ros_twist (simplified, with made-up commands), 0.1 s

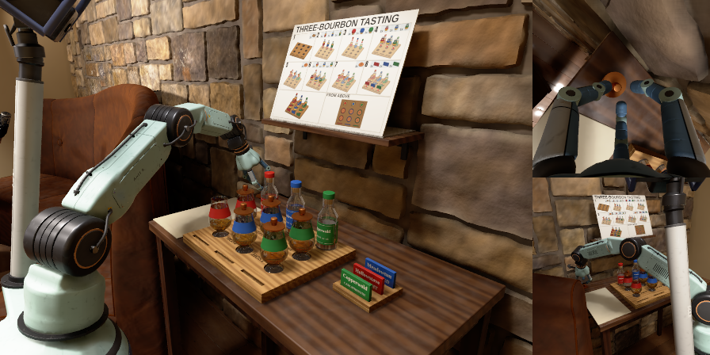R 666 278 56, 44 -12 -89, 20 -95 23, 31, tips 0 -24 146, 20 12 146, -21 12 147. Base. Camera -148 -772 486, 60 75 -29, 78 -63 -1

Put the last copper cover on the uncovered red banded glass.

twist: {linear: {x: 0.023, y: -0.017, z: -0.036}, angular: {x: 0.00, y: 0.00, z: 0.00}}
gripper: {position: 0.031}
thumb: {thumb_x: 0.000, thumb_y: 0.000, thumb_z: 0.000}
index: {index_x: 0.000, index_y: 0.000, index_z: 0.000}
middle: {middle_x: 0.000, middle_y: 0.000, middle_z: 0.000}
cmd_vel: {linear: {x: 0.000, y: 0.000}, angular: {z: 0.00}}
